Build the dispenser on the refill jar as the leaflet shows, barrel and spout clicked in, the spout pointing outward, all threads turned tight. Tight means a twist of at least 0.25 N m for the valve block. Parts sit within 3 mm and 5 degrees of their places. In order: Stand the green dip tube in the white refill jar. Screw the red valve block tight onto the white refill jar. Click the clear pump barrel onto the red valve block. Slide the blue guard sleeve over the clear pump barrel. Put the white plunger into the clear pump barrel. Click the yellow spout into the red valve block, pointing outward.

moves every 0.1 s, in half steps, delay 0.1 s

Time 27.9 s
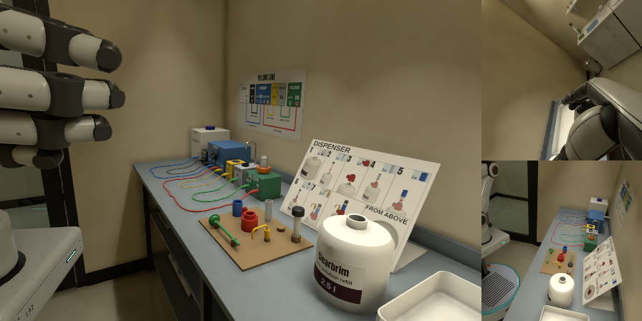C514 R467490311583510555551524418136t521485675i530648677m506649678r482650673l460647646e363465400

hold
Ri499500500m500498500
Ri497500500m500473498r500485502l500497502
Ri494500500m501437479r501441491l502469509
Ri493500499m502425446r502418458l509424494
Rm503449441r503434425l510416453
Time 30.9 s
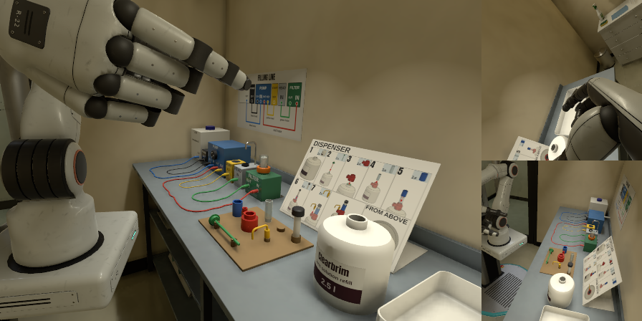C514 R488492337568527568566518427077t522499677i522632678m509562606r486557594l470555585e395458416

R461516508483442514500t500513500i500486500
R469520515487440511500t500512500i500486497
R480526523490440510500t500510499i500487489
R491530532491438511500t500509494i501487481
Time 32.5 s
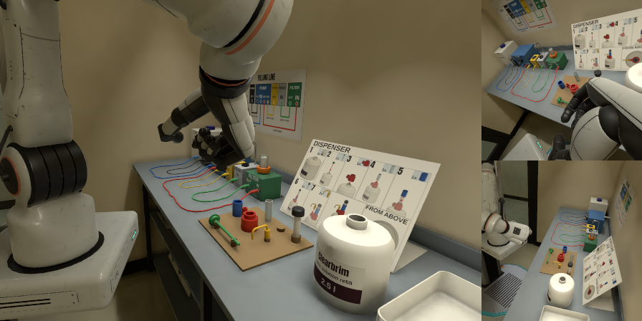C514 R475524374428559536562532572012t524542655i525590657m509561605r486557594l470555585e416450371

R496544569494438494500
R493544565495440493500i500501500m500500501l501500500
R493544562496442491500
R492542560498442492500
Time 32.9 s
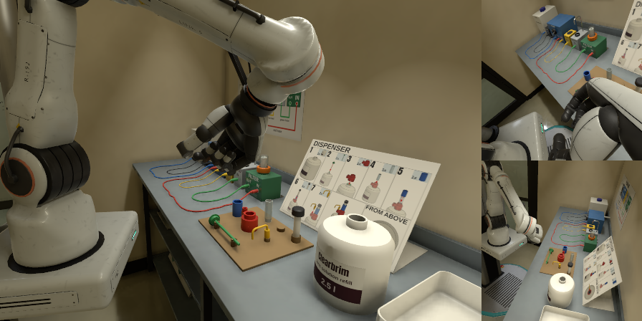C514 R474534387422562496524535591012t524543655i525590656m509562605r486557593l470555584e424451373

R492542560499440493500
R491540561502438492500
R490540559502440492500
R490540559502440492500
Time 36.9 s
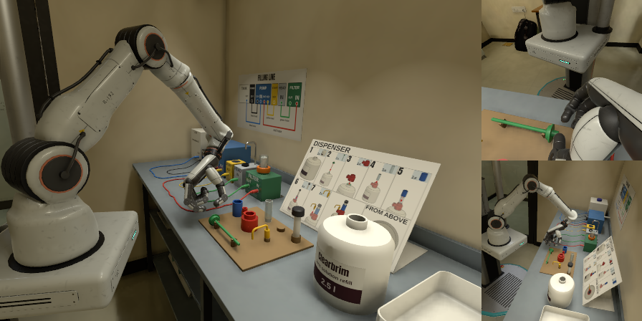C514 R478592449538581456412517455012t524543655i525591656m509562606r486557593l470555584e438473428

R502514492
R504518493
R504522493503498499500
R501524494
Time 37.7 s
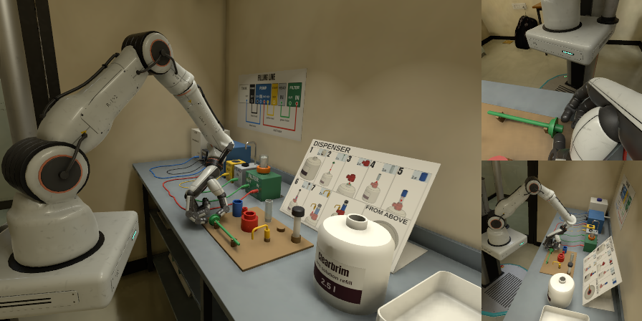C514 R480601446539581456413517455012t524543655i525591656m509562606r486557593l470555584e441476430

R499500497
hold
Rt500503500i500497500
R501498498t500505500i500495500
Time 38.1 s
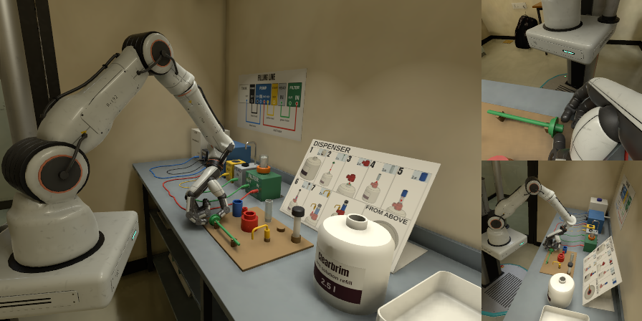C514 R480601446539581457413517455011t524543655i525590656m509561606r486557593l470555584e441476430

hold
Rt500503500i501495500
Rt500502500i501495500
Rt500502500i501495500
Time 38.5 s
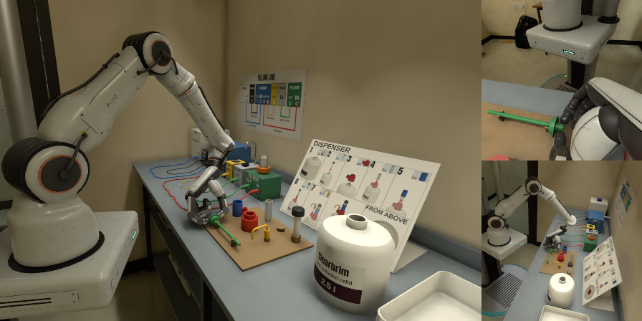C514 R481601446539581457413517455004t524548655i526585657m509561605r486557593l470555584e441476430

Rt500498500i500495500
Ri500495500
Rt500502499i500498499m500500499
Rt501506497i501497497m500500496r500500497l500501497
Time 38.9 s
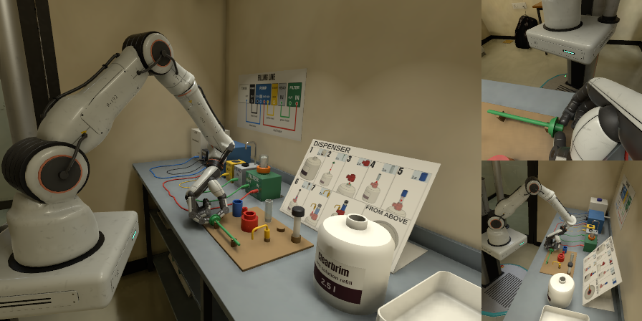C514 R481601446539581457413517455002t524547655i526580657m509561605r486557593l470555584e441476430

R498496499t501508497i501495496m500500495r500500496l501500496
R498488499m500500495r500500496l501501496
R499478497m500500495r500500496l501501496
R499470497i501495498m500500496r500500496
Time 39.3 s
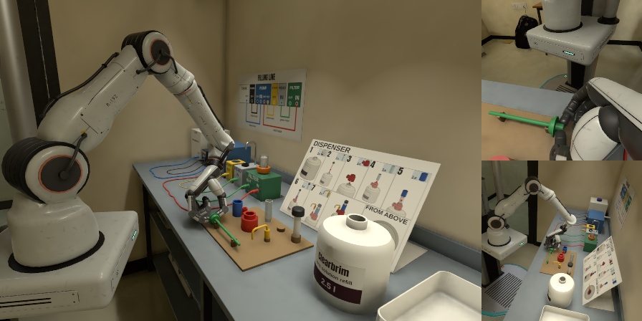C514 R480600446539581457413517455000t525550654i526580656m509562599r486557589l470556580e441476429

R499464497m500500496r500501496l500501497
R498454499m500500496r499501496l500501497
R498452499m500500496r499501496l500501497
R499470497m500501496r499501496l500501497
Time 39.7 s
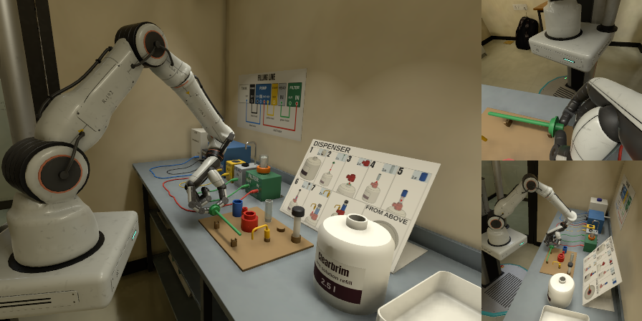C514 R480591446539582457413518455000t525550654i526580656m509562594r486558584l470558576e439472426

R499488497
Rm500502498r500502498l500501498
hold
R501498498
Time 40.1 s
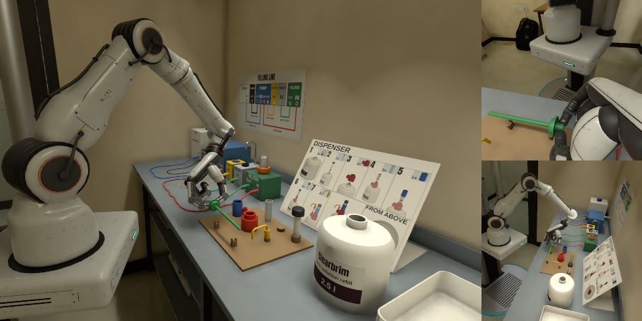C514 R480589446539582457413517455001t525550654i526580656m509563590r486559580l469559573e438470425

R505488496503506495500m500500499r499502499
R509476491506512490500
R517466486509520480500
R525462480513526473500
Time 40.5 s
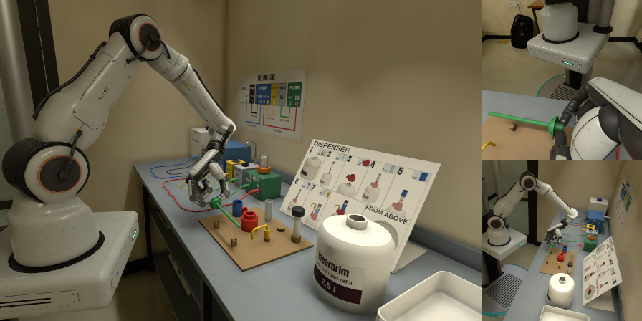C514 R482585445541580457411524461001t525550654i526580656m509564589r485561579l469559572e437469423

R531462478517530470500
R532462476518534469500
R530462475519536467500
R530462475519536467500
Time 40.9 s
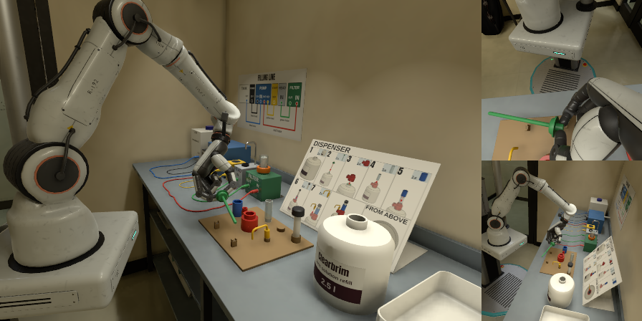C514 R489577441548575455413548486001t525550654i526580656m509564589r485561579l469559572e434461412

R531464474519534470500
R531464474519534470500
R532464472519536470500
R530464471521536471500
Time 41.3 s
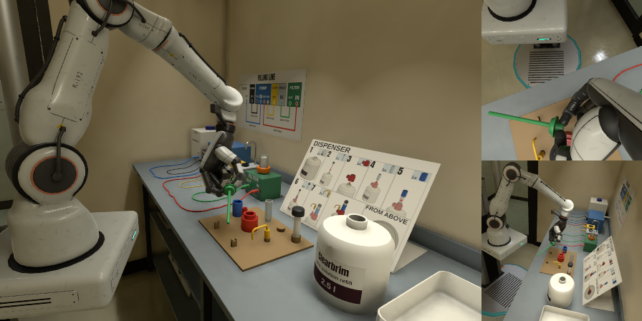C514 R497569435552569450428567517001t525550654i526580656m509564589r485561579l469559572e428455401

R533464470521534471500
R534462468522534469500
R534462468521534471500
R535460467521534471500
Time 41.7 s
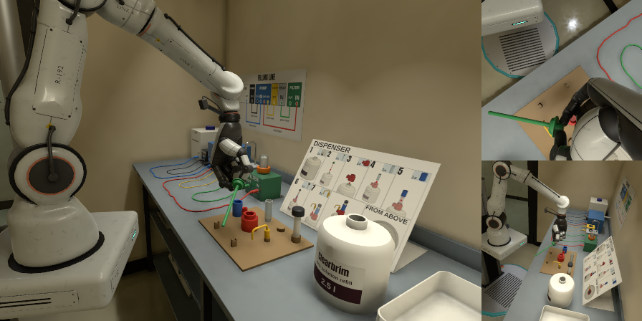C514 R504562429553566446453575545001t525550654i526580656m509564589r485561579l469559572e421451391

R538458464522534469500
R539458462522534469500
R542456462522532469500
R545452456520532468500
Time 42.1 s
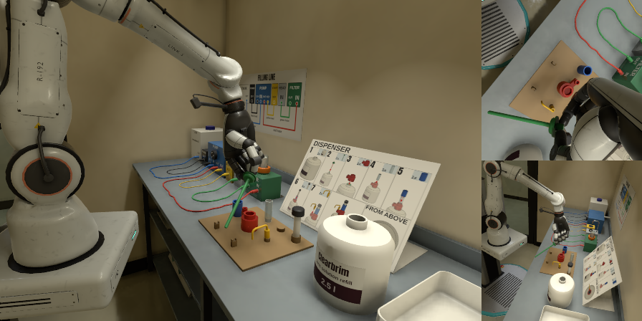C514 R513553421552563442485573566001t525550654i526580656m509564589r485561579l469559572e413449382

R549448454520530468500
R551446450520530468500
R554444448520530465500
R558440445517528466500
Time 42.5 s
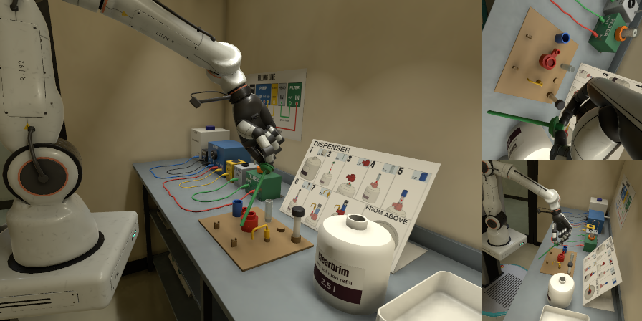C514 R524542411552560439519561577001t525550654i526580656m509564589r485561579l469559572e405449376

R560438442514526467500
R562436438514526467500
R565438438514526467500
R566440436514526467500t501507497
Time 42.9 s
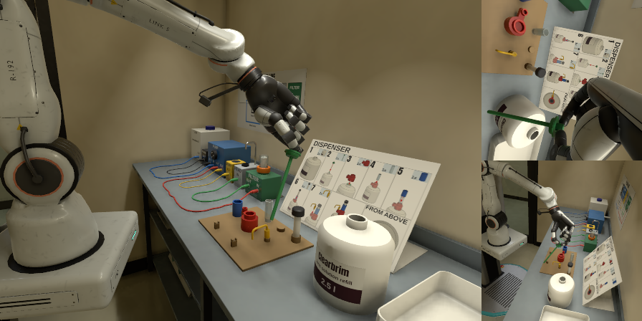C514 R537529398552556436548543576001t525550654i526580656m509564589r485561579l469559572e400449374

R567444437515526469500
R569448438517524470500
R568454440518524471500
R563462444519524474500
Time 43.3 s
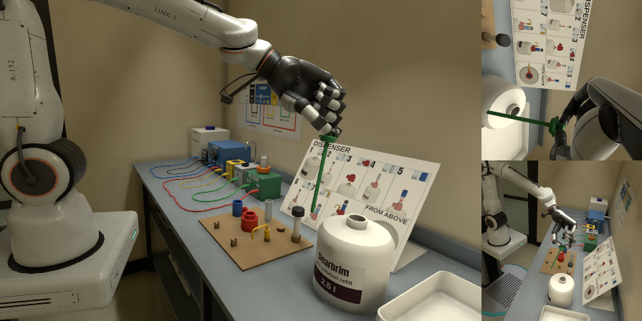C514 R552517384550555433570520569001t525550654i526580656m509564589r485561579l469559572e402449376

R557476452520522477500
R549488461521518479500
R530500475515510485500
R514504487507504492500
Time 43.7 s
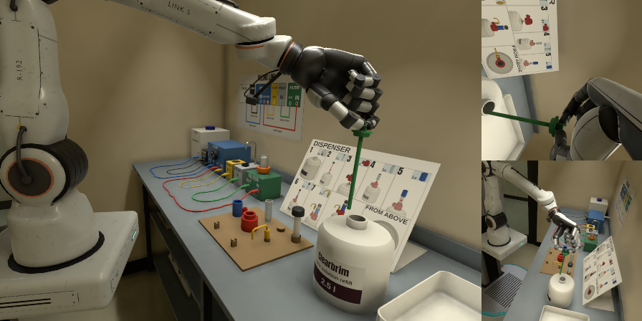C514 R564513375547559435582498558001t525550654i526580656m509564589r485561579l469559572e408449377

R503504495
hold
hold
hold
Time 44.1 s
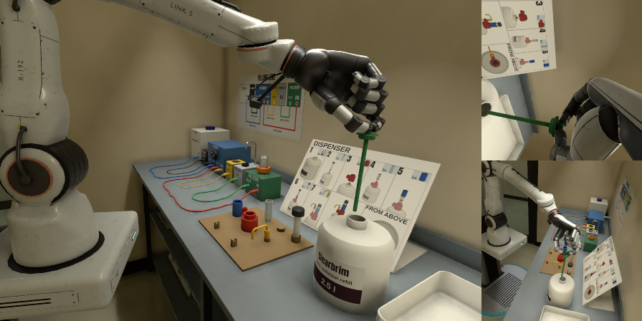C514 R565514374548559435582496557001t525550654i526580656m509564589r485561579l469559572e409449377

R502504501499500497500
R502508501
R502510501
R502508501
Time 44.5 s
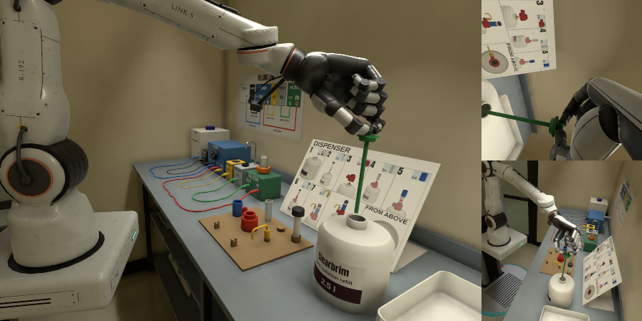C514 R565515375549558435582495557001t525550654i526580656m509564589r485561579l469559572e410449378

R500510500
R498512499501500498500
R499512497
R499512497
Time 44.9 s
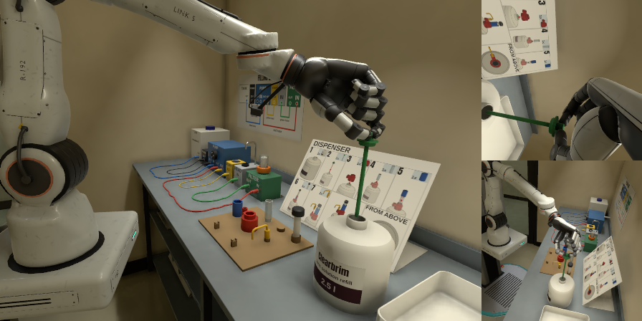C514 R566518375549558435582494557001t525550654i526580656m509564589r485561579l469559572e411449378

R498510499
R498508499
R498504499
hold
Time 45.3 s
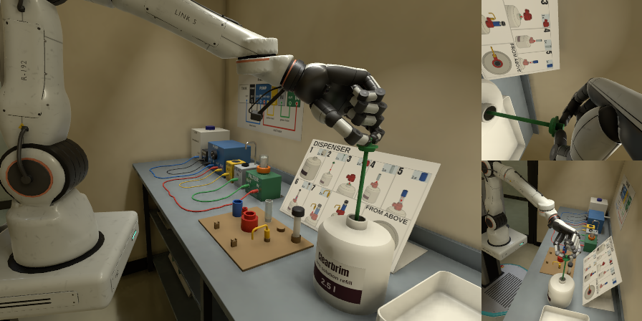C514 R566520375549558435582494557001t525550654i526580656m509564589r485561579l469559572e412449378

hold
hold
R498508499
R498518499
R498526499
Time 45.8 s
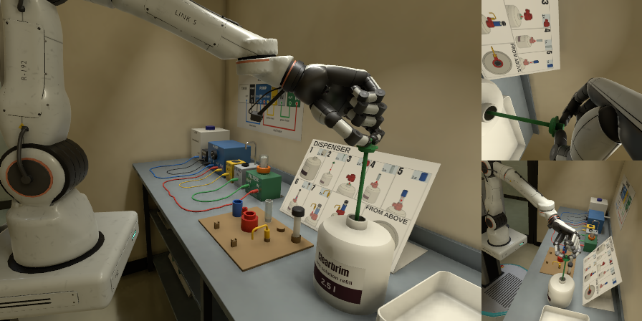C514 R566520375549558435582494557001t525550654i526580656m509564589r485561579l469559572e412449378

R498528499
R497532501
R497532501
R498532499
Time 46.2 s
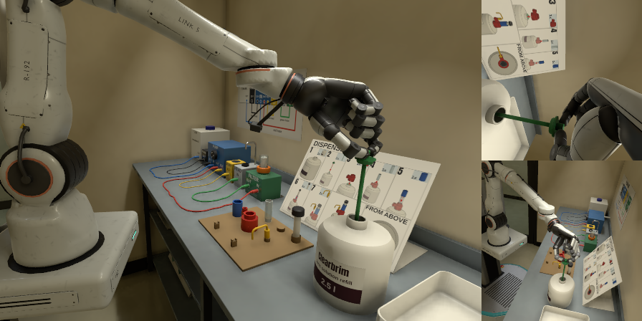C514 R566527375549558435582494557001t525550654i526580656m509564589r485561579l469559572e414449378

R498530499
R498532499
R498532499
R498530499
